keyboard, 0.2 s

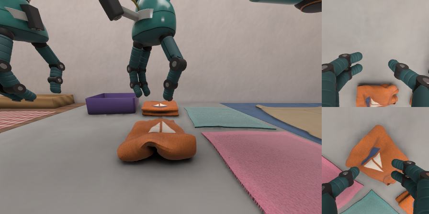R -14 22 219, 0 100 1, -73 0 68, 55, tips 0 -37 145, 12 36 147, -12 36 147. L -244 19 218, 0 100 10, 0 -10 100, 45, tips 0 31 146, 12 -30 146, -12 -30 146. Base. Head 0 14. Camera 153, 0 25 97, 100 0 0

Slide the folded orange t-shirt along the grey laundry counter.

R> a1 w10 q7
